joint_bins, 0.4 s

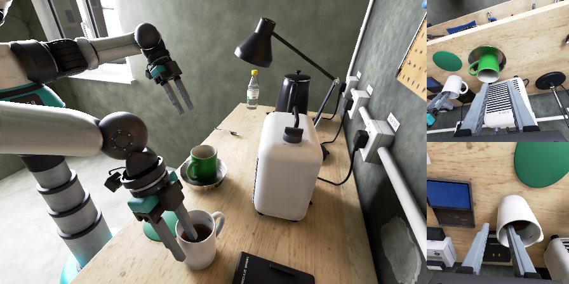R joints 95 16 -113 62 -90 59 -131, 596 -78 89, 35 1 -94, 0 100 1, 34. L joints 109 74 -99 128 78 -72 46, 421 234 217, 51 -9 -85, 17 99 0, 34. Torso joints 313. Camera 743 -252 439, -37 77 -51, 91 41 -3

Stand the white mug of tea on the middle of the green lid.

128 128 128 128 128 128 128 0 128 128 128 128 128 128 128 108 128
